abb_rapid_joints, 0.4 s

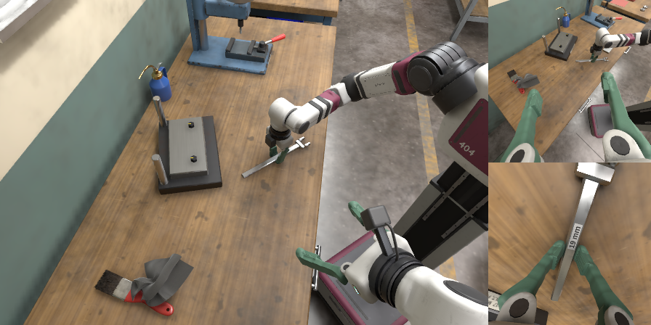R joints -10 45 108 45 -93 8, 297 -454 15, 0 0 -100, -2 100 0, 19. L joints 74 12 54 -107 102 -39, 526 -42 414, -7 -81 -59, -97 -9 23, 100. Torso joints 846. Camera 762 72 900, -32 -51 -80, -84 54 0
T_ROB_R: MoveAbsJ [-9.6,45.2,107.5,44.7,-93.2,8.2], vmax, fine, tool0;
T_ROB_R: g_MoveTo 18.8;
T_ROB_L: MoveAbsJ [73.5,12.2,53.9,-106.6,101.5,-39.0], vmax, fine, tool0;
T_ROB_L: g_MoveTo 100.0;
Set_torso [846.4];

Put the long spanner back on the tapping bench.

T_ROB_R: MoveAbsJ [-9.7,45.2,107.5,44.7,-93.1,8.2], vmax, fine, tool0;
T_ROB_R: g_MoveTo 35.1;
T_ROB_L: MoveAbsJ [73.5,12.2,53.8,-106.6,101.5,-39.0], vmax, fine, tool0;
